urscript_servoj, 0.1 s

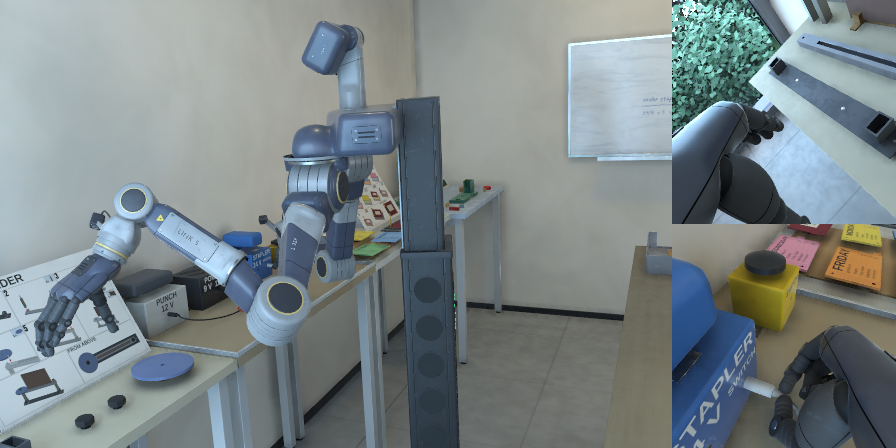R joints 42 20 9 78 -21 -54 70, 415 -633 33, 50 -14 -85, -26 -97 0, 0, tips 16 36 106, 19 52 108, 6 43 68, -10 40 60, -21 40 55. L joints 79 58 -56 102 29 -98 47, 443 510 242, 7 0 -100, -58 -81 -4, 96, tips 15 12 123, 21 -106 124, 4 -106 125, -13 -107 122, -28 -104 102. Torso joints 591. Base. Camera -168 1441 610, 17 -96 -20, -98 -16 -7
servoj([0.7288, 0.3412, 0.1639, 1.3699, -0.3638, -0.9386, 1.2136]) # right
rq_move(255) # right
set_thumb([0.016, 0.036, 0.106]) # right
set_index([0.019, 0.052, 0.108]) # right
set_middle([0.006, 0.043, 0.068]) # right
set_ring([-0.010, 0.040, 0.060]) # right
set_little([-0.021, 0.040, 0.055]) # right
servoj([1.3757, 1.0168, -0.9744, 1.7782, 0.4981, -1.7093, 0.8161]) # left
rq_move(0) # left
set_thumb([0.015, 0.012, 0.123]) # left
set_index([0.021, -0.106, 0.124]) # left
set_middle([0.004, -0.106, 0.125]) # left
set_ring([-0.013, -0.107, 0.122]) # left
set_little([-0.028, -0.104, 0.102]) # left
set_torso([0.591])
set_base([0.000, 0.000, 0.0000])

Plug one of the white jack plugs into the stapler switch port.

servoj([0.7177, 0.3595, 0.1583, 1.3477, -0.3759, -0.9373, 1.2294]) # right
set_thumb([0.018, 0.043, 0.102]) # right
set_index([0.021, 0.044, 0.103]) # right
set_middle([0.006, 0.043, 0.065]) # right
set_ring([-0.010, 0.040, 0.059]) # right
set_little([-0.021, 0.041, 0.054]) # right
servoj([1.3723, 1.0177, -0.9754, 1.7738, 0.4969, -1.7078, 0.8170]) # left
set_base([0.000, 0.000, 0.0001])
